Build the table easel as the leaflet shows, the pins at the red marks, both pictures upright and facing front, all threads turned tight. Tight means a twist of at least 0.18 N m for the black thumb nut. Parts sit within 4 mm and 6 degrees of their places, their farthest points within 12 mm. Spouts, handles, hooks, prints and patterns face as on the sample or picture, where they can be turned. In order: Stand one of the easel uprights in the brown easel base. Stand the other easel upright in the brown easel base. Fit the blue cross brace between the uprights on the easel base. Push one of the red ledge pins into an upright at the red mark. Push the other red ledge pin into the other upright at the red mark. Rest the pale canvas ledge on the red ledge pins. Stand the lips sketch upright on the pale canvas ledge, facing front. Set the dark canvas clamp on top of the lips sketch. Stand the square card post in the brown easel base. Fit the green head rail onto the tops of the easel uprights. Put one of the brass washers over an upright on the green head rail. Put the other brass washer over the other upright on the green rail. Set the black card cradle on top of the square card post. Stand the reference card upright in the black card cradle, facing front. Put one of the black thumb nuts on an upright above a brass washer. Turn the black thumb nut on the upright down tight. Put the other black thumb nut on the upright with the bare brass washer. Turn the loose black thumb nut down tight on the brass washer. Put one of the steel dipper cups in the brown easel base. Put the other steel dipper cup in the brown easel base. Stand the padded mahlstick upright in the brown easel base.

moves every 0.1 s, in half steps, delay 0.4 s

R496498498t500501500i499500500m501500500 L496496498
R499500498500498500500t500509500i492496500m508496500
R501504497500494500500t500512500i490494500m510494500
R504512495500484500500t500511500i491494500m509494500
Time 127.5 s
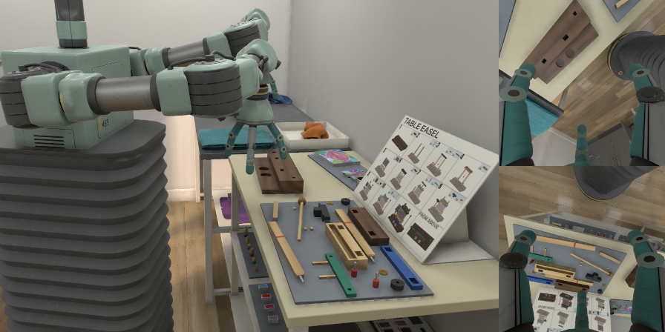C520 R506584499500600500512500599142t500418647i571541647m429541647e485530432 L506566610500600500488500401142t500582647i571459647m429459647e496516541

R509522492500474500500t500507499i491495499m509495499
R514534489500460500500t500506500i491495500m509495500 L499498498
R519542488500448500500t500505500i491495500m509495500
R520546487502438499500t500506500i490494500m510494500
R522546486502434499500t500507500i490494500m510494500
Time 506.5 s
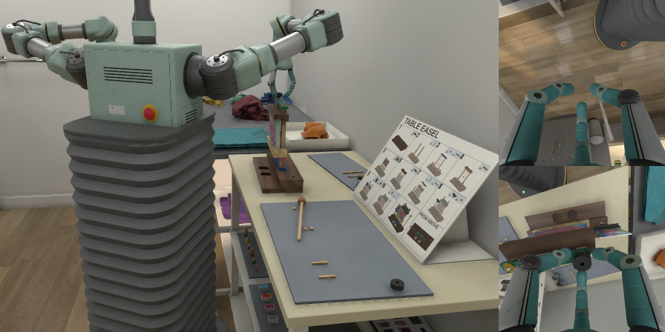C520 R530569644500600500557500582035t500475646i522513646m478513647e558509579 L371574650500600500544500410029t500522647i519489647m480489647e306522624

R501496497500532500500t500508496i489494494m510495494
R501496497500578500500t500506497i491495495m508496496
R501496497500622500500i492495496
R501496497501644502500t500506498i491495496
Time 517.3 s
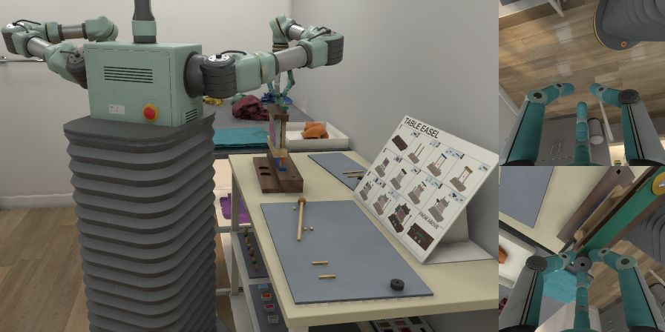C520 R530569644500600500402500482024t500481646i518510646m483510646e561523582 L371574650500600500544500410029t500522647i519489647m480489647e306522624

R501496497500652500500
R501496497500652500500
R501496497500650500500
R499496498500618500500
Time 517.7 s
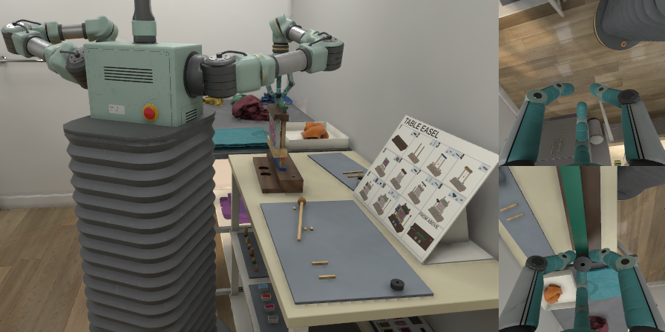C520 R530569644500600500421500561024t500481646i518510646m483510646e561527583 L371574650500600500544500410029t500522647i519489647m480489647e306522624

R498496497500572500500
hold
hold
R501496497
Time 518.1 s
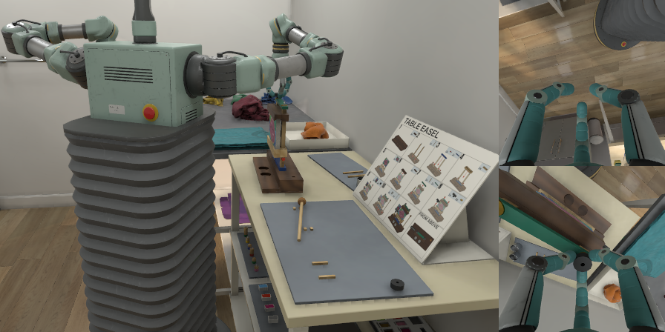C520 R530569644500600500494500600024t500481646i518510646m483510646e561532585 L371574650500600500544500410029t500522647i519489647m480489647e306522624

hold
Rt500506497i490496496m509495496
Rt500502499i498499499m502499499
Rt500499500i501500500m499500500
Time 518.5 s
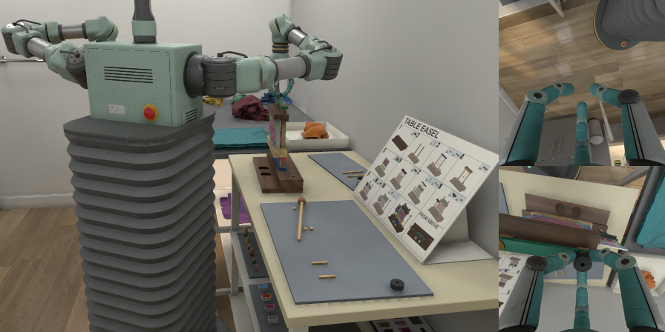C520 R530569644500600500525500597024t500481646i518510646m483510646e561534586 L371574650500600500544500410029t500522647i519489647m480489647e306522624

Rt500498500i502501500m498501500
Rt500497500i503502500m497501500
Rt500494500i504503500m496503500
Ri503502500
Rt500496500m497502500
Ri501501500
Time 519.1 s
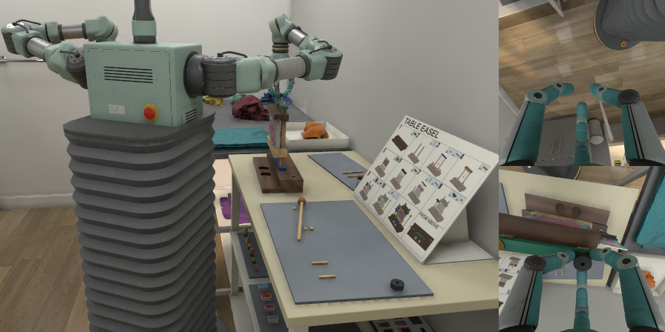C520 R530569645500600500525500597028t500479646i520511646m481511646e561534586 L371574650500600500544500410029t500522647i519489647m480489647e306522624

hold
R500498496500486500500
R500498496500444500500
R501498497500398500500
R501498497500366500500e501480494
